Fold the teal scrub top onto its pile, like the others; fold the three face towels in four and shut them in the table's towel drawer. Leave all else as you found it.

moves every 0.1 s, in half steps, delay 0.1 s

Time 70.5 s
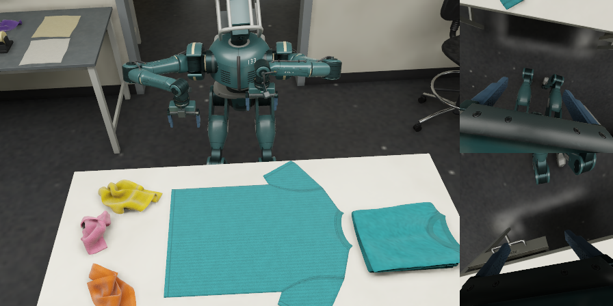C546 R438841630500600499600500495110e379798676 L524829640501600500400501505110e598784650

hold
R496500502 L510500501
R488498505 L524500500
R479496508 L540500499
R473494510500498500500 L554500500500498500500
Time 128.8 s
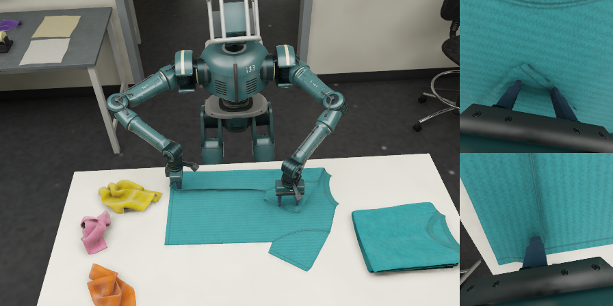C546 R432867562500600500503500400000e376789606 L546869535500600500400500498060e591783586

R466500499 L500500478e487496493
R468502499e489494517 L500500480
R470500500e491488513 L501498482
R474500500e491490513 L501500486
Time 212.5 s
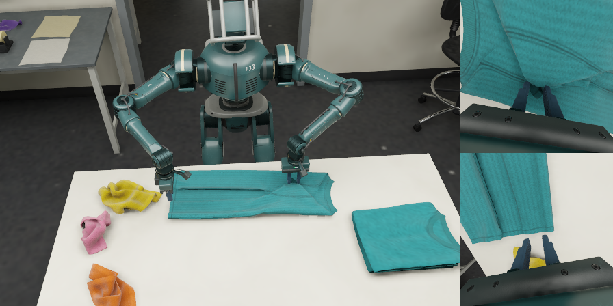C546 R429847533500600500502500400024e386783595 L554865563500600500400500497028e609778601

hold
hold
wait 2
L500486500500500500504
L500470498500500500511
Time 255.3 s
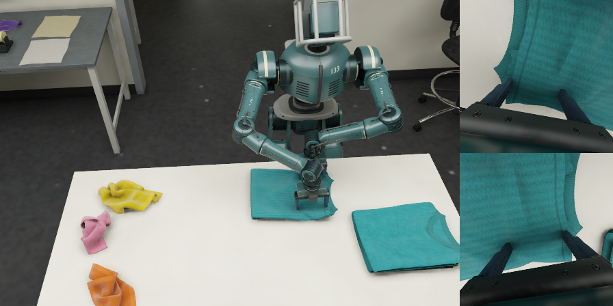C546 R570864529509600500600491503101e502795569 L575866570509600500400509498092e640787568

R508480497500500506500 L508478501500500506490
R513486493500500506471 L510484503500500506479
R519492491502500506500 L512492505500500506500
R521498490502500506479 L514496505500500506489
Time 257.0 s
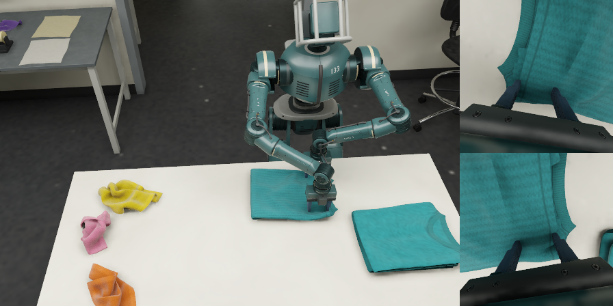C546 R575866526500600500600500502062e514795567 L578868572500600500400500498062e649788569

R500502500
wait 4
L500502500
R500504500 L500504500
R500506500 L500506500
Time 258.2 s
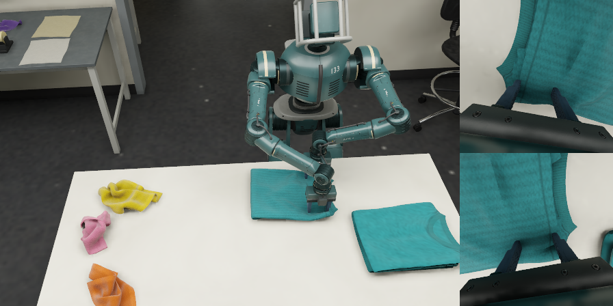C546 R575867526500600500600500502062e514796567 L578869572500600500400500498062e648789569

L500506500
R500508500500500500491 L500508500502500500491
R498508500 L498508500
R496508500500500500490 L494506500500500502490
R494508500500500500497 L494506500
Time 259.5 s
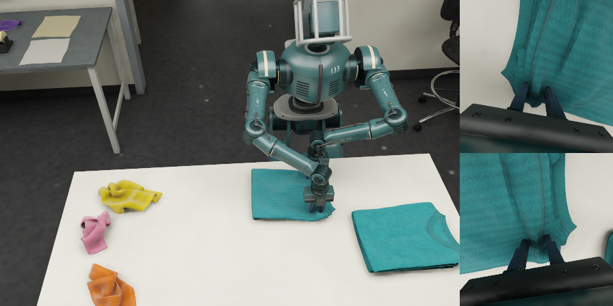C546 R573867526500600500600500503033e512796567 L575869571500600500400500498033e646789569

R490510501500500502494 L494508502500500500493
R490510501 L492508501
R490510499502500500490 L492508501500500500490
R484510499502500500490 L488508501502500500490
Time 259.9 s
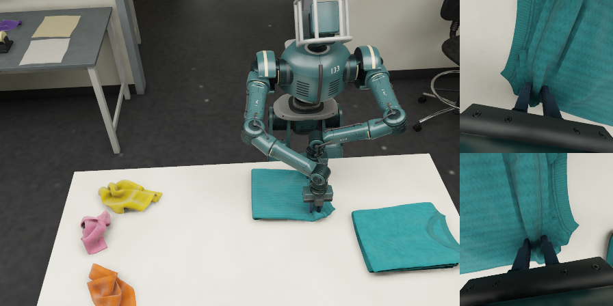C546 R572867526500600499600500502023e511796567 L574869571500600500400500497023e645790569

R482510501502500502493 L486508501502500500492
R486510501500500502493 L488508501502500500492
L494508502502500500494
L498508502500502502494
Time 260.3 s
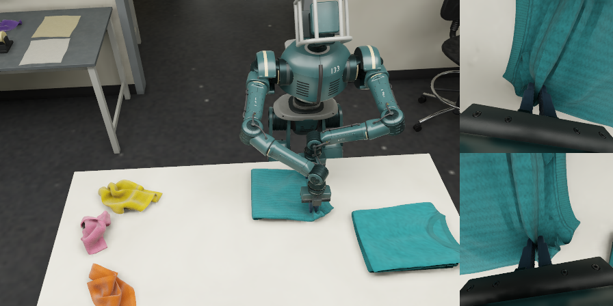C546 R570867526500600500600500503008e509796567 L572869571500600500400500497011e643790568

L498508502500502502495
R494508500 L500508502502500500495
L498508502502500500495
hold
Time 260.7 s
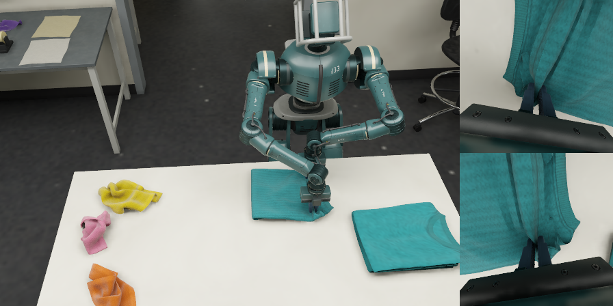C546 R570867526500600499600500503007e509796567 L572869571500600500400500498010e643790569

hold
hold
R492502499 L498500502
R490494497 L494492504
R486484497 L492482503
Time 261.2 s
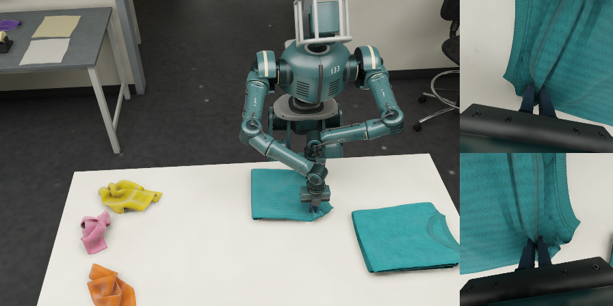C546 R569867526500600500600500503007e509796567 L572868571500600500400500498010e643790569

R486472499 L488472503502500498500
R486464499502502500500 L488464503
R486462497 L486462501
R488462499 L486462501
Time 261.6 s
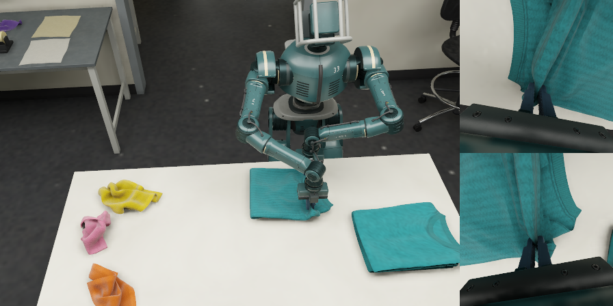C546 R566861526500600501600500502007e506793568 L569862572500600501400500498010e642787568

R488462499 L484462501
R486462499 L484462501
R486464499 L484464499
R486466499 L486466499
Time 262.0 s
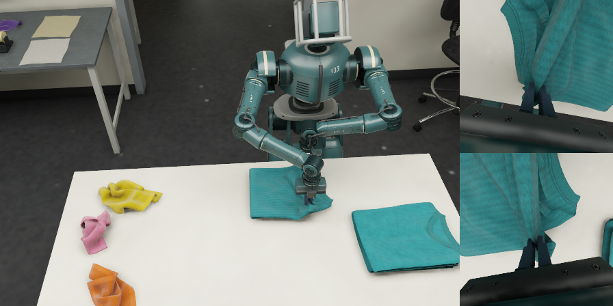C546 R564853525500600501600500502007e503789568 L566854572500600501400500498010e639784568

R486468499e490492501 L488468499e490478499
R490472499e492488501 L490474501
R492482501e492486501 L492480501
R496490500
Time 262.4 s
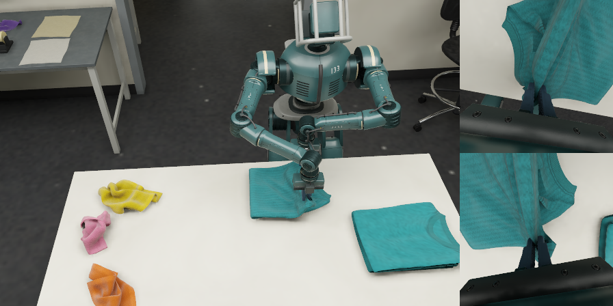C546 R561846525500600501600500502007e500786568 L564848572500600501400500498010e637780568

L498496500
hold
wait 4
R502502500
hold
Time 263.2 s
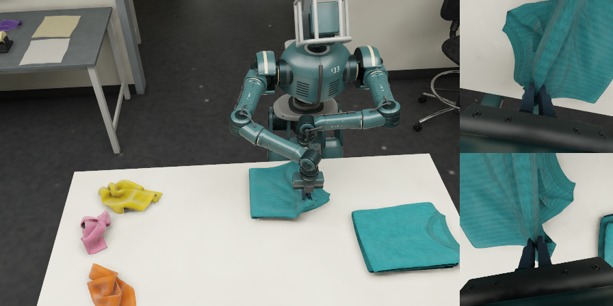C546 R561846525500600501600500502007e500785568 L563847572500600501400500498010e637779568

hold
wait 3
R502504500 L502506500
R504510498 L506512500
R508516499 L508518501
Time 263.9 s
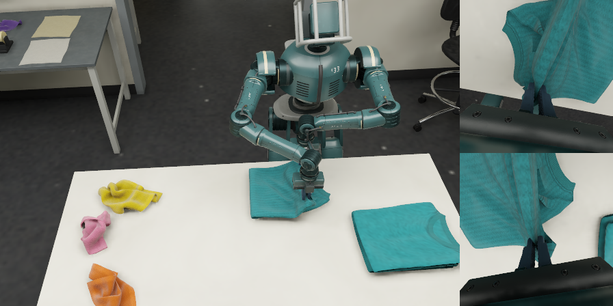C546 R561846525500600501600500502007e500785568 L563847572500600501400500498010e637779568

R510520501 L510522501
R512524501 L512526499
R512526501498498500500 L514528499
R514526501 L514530499
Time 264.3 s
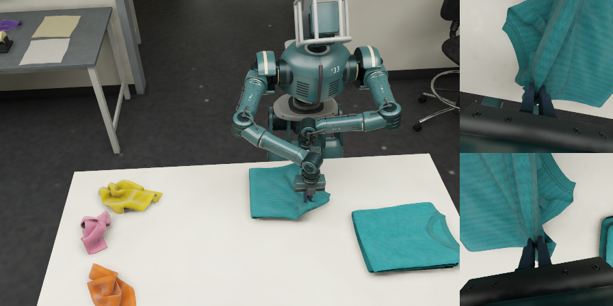C546 R563850525500600501600500502007e502787568 L565852572500600501400500498010e639782568

R512526501 L514530499498500500500
R512526501 L512530499
R512526501 L514530501
R514526501 L514530499
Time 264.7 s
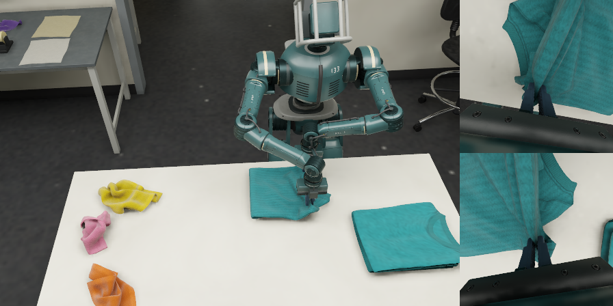C546 R566856525500600500600500502007e504790568 L568858571500600500400500498010e641785568

R514528501 L514530499e510506501
R514528501 L514528499
R512524501 L512524499
R510518501 L510518499
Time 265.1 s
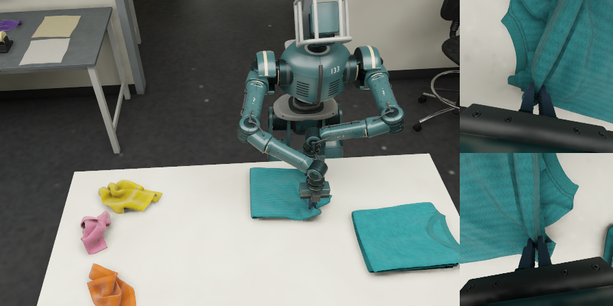C546 R569862526500600500600500502007e508793567 L571864571500600500400500498010e643787568

R508514501 L508514499
R504508500
L502504500
hold
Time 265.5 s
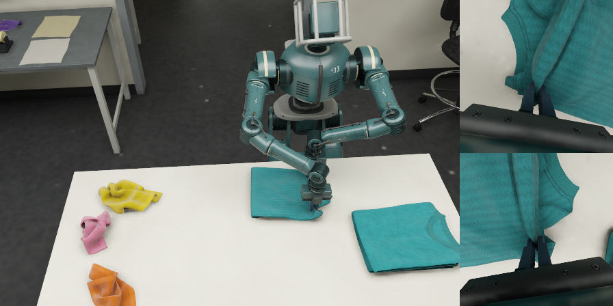C546 R570864526500600500600500502007e509794567 L573867571500600500400500498010e644789568

hold
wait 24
R504502500500500500503
R508502501500500500514
R512502501
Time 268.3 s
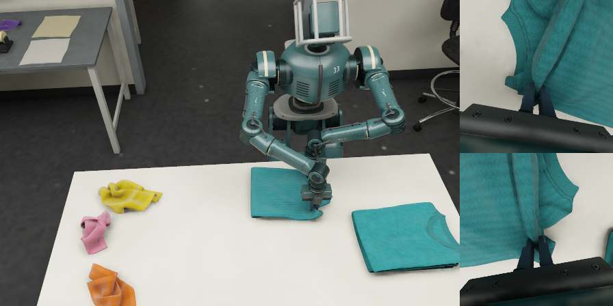C546 R571865526500600500600500502015e509794567 L573867571500600500400500498010e644789568

R512500501500500500512
R510500501
R510500499500500498512
R510502499
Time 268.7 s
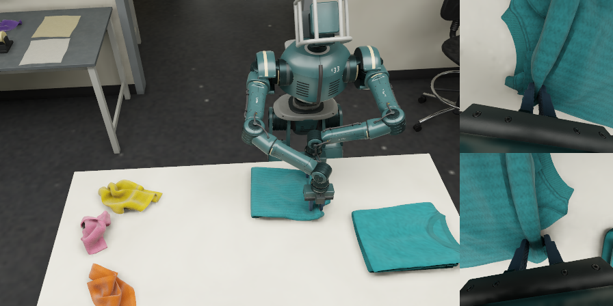C546 R573865526500600500600500503036e511795567 L573867571500600500400500498010e644789568

R510502501
R506500500
hold
hold
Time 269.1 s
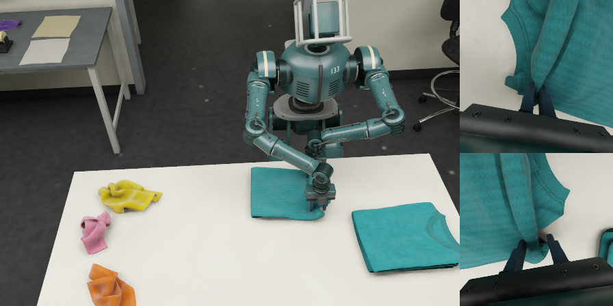C546 R575865526500600500600500503042e513795567 L573867571500600500400500498010e644789568

hold
R504488502500500504507
R506476502499500508516
R508466505499500508500
R508466505499500508512
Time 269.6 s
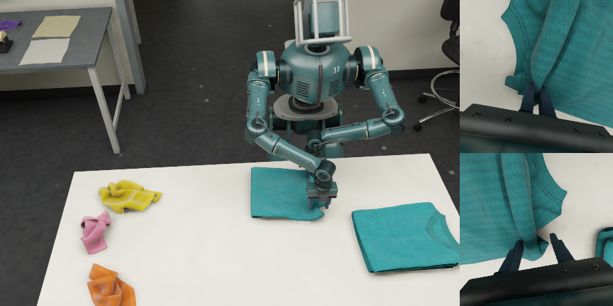C546 R576861526497600500600503502058e514793566 L573867571500600500400500498010e644789568

R508466503499500510500
R508470503499500508500
R504482502500500504500
hold
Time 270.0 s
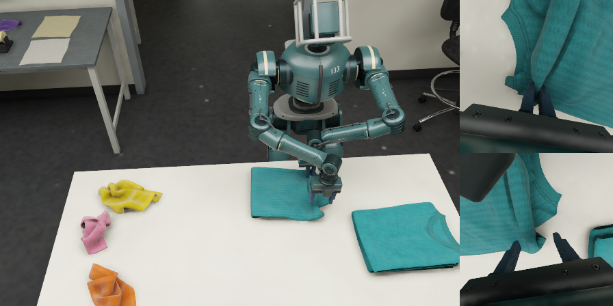C546 R577855527491600499600509502066e517789565 L573867571500600500400500498010e644789568

hold
hold
R504502504506500500492
R507504511510502499476
R513508519516502495500
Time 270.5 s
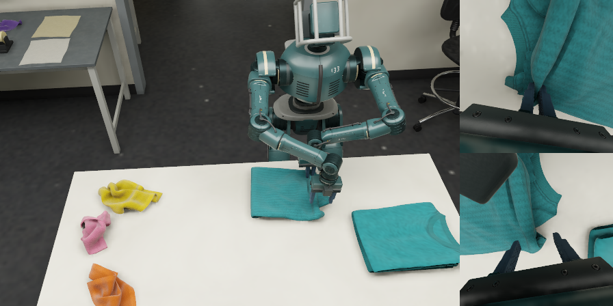C546 R577855528491600501600509502065e518789565 L573867571500600500400500498010e644789568

R514510523520502496468
R516510525525500494500
R516510527527500494470
R518510527527502494500
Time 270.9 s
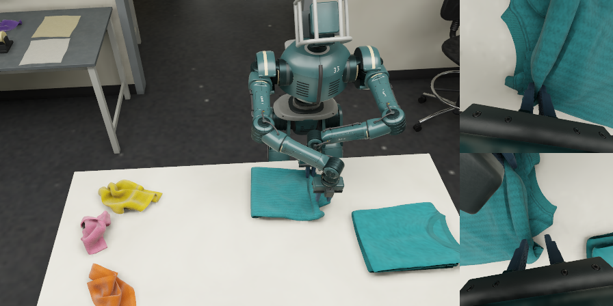C546 R580856532494599515600505502029e521792565 L573867571500600500400500498010e644789568

R516510525524502496480
R512516523518500495500
R507522517512500497500
R505528510
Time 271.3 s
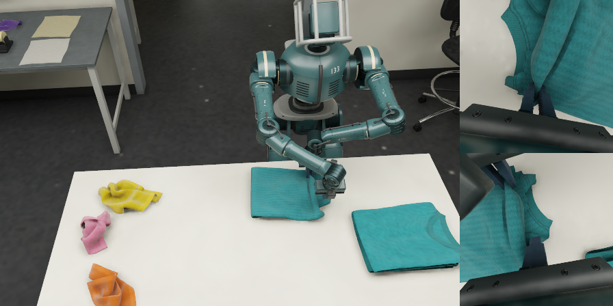C546 R583859537498595531600501502000e525796566 L573867571500600500400500498010e644789568

R501530508502500500500
R500528504
R498522502
hold
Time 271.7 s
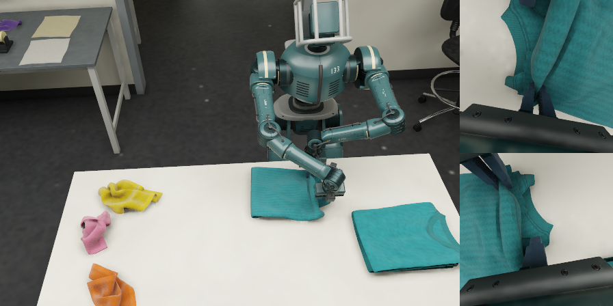C546 R584865539499594534600501502000e527799567 L573867571500600500400500498010e644789568

hold
R500500500
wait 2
R500502500
R500504500
R500506500
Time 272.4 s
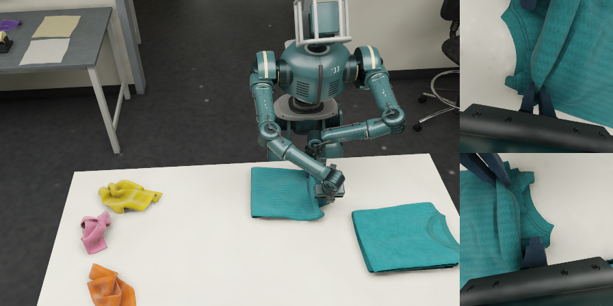C546 R584866539499594534600501502000e527800567 L573867571500600500400500498010e644789568

hold
R500504500
R500506500
hold
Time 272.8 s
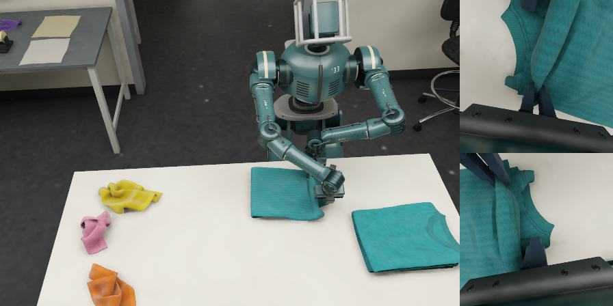C546 R584867539499594534600501502000e527800567 L573867571500600500400500498010e644789568

R500504500
hold
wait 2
R500504498
R501504492498500500500
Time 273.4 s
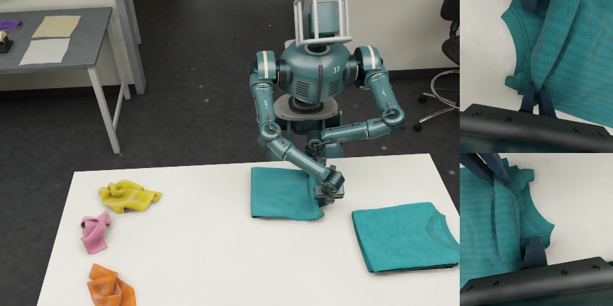C546 R584868539499594534600501502000e527801567 L573867571500600500400500498010e644789568

R499504486494500500500
R498504478490500499500
R498504474488500499500
R498504470488500499500
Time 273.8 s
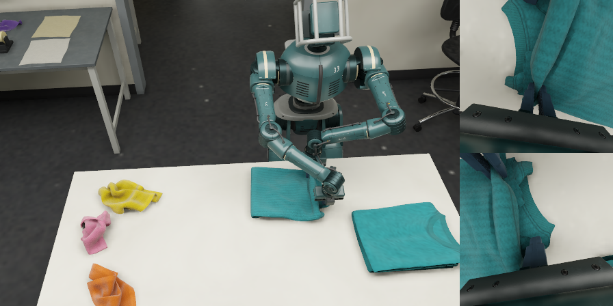C546 R583868536499595530600500502000e528800567 L573867571500600500400500498010e644789568

R498504470488500499500
R498504472488500501500
R498504472488500501500
R498504470488500499500
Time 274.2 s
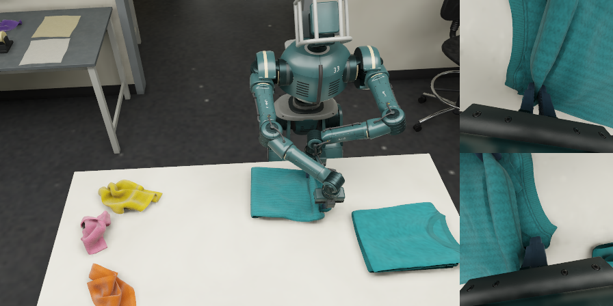C546 R583868531499598522600500502000e528799567 L573867571500600500400500498010e644789568

R496504472488500499500
R498504478490500499500
R497504486494500500500
hold
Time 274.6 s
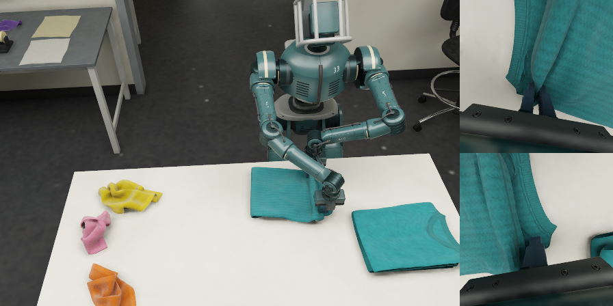C546 R583868526500599515600500502000e528799567 L573867571500600500400500498010e644789568

hold
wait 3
R500496498498500500510
R500492498496500500509
R498486498494500500500
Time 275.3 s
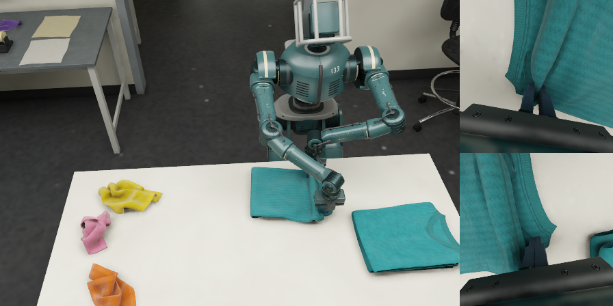C546 R583868525500599514600500502004e528798567 L573867571500600500400500498010e644789568

R498478498492500501507
R498474498492498501500
R498474500492498499516
R492476501494500500500
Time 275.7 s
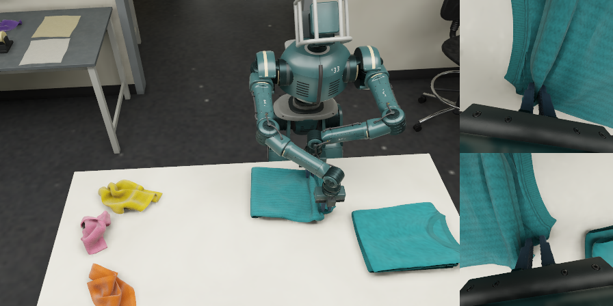C546 R583863525500600509600500503019e525796566 L573867571500600500400500498010e644789568

R486476501494500500526
R484480503494500500500
R482482503494500500527
R482482503494500500500
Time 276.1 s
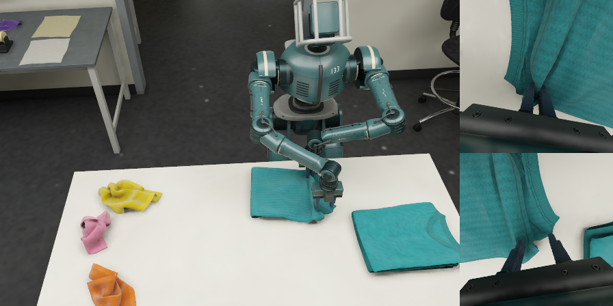C546 R580859526500600504600500503052e519793566 L573867571500600500400500498010e644789568

R484482503494500500518
R488486501
R490490501498500500500
hold
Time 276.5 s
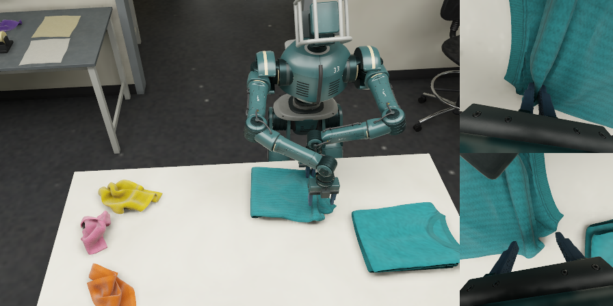C546 R577855526500600500600500503075e514790566 L573867571500600500400500498010e644789568

hold
hold
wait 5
R500508502500500502500
R500518504500500504500
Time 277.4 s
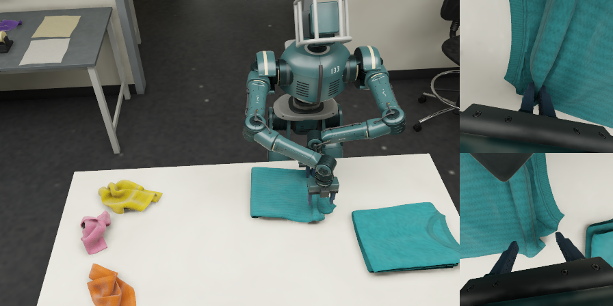C546 R576855526500600500600500503075e513790566 L573867571500600500400500498010e644789568

R500528506500500506500
R500532506500500506500
R500536506500502506500
R498534506500502506500
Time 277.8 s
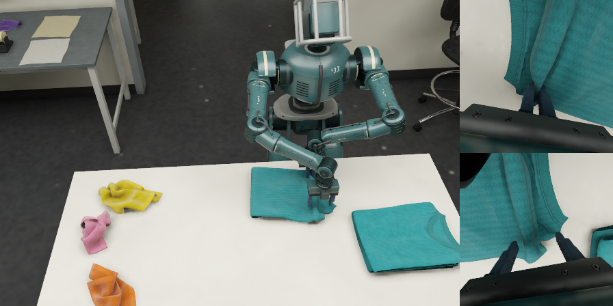C546 R576860527497600500600503503075e515792566 L573867571500600500400500498010e644789568

R500528506502500506500
R500522506
R500514504500500502500
R498506500500500502497
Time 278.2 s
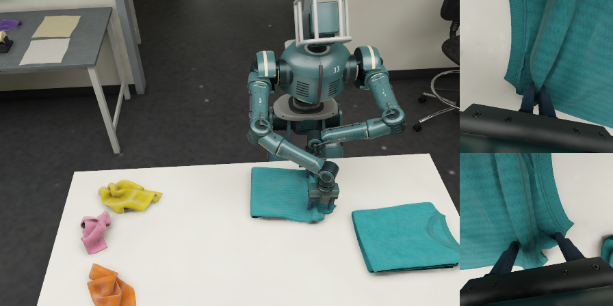C546 R576866528493600500600507502075e517795566 L573867571500600500400500498010e644789568

R500500500
R500500500500500500500
hold
hold
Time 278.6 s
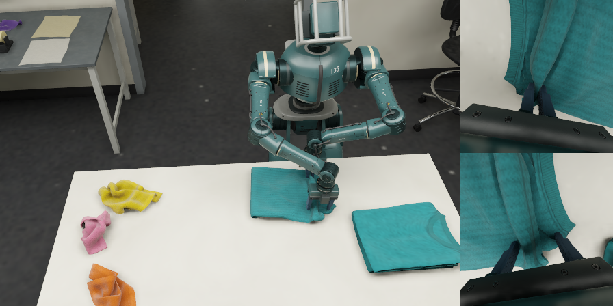C546 R576867528492600500600508502072e517795566 L573867571500600500400500498010e644789568

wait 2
R500504500
R500506500
R500508500
R502508500
R502508500
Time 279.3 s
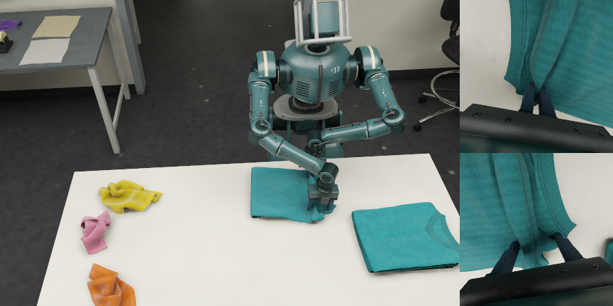C546 R576868528492600500600508502072e517795566 L573867571500600500400500498010e644789568

hold
R500508500
R500508500500500500490
R498508502500500500490
R494510502500500500490
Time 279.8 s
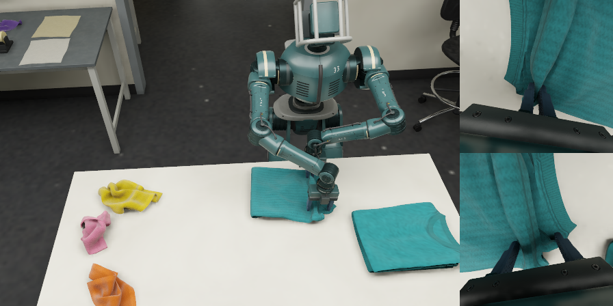C546 R576868528492600500600508502069e518796566 L573867571500600500400500498010e644789568

R492508501500500500495
R490508501502500502490
R490510499
R492510501502500502492
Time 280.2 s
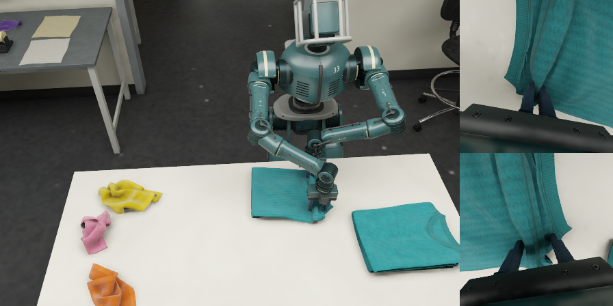C546 R575868528491600499600509502050e517795566 L573867571500600500400500498010e644789568

R490510501
R490510501500500502493
R490508501500500504500
R490510501502500504492
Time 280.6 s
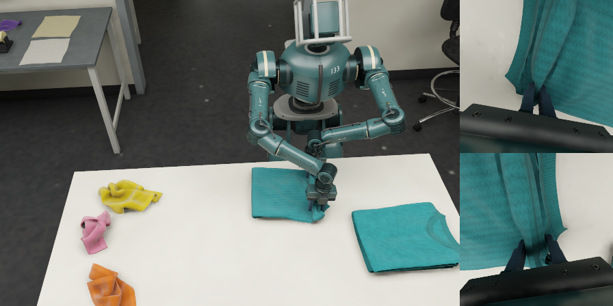C546 R573868528489599499599511502037e516795566 L573867571500600500400500498010e644789568

R490510499502500504500
R490510501502500504492
R488510501499500508500
R490510501499500508490
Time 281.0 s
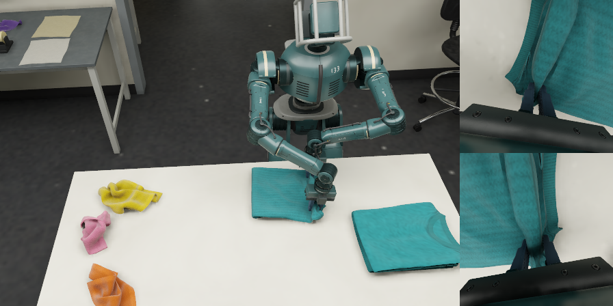C546 R571868528486599500599514502024e517795566 L573867571500600500400500498010e644789568

R488508499501500512490
R488510499501500514491
R490510499501500510492
R492510499500502504493
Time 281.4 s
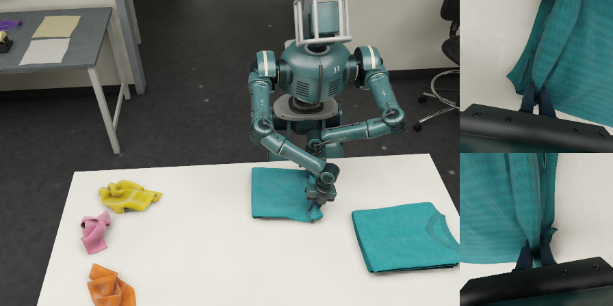C546 R570868528478598499598522502013e520794566 L573867571500600500400500498010e644789568

R494510500500502500493
R496510500500500500494
R496510500500500500494
R496510500500500502494
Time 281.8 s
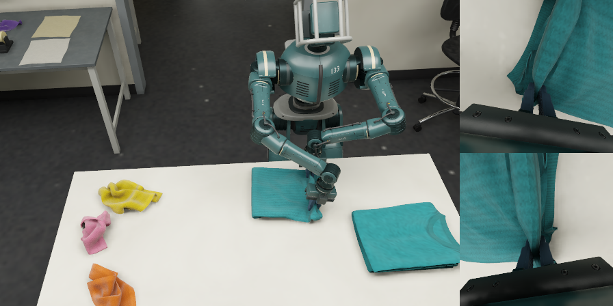C546 R570868528477597499597523502012e520794566 L573867571500600500400500498010e644789568

hold
hold
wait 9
R494504500500500496500 L498498500
R490496499501500490500 L496492500
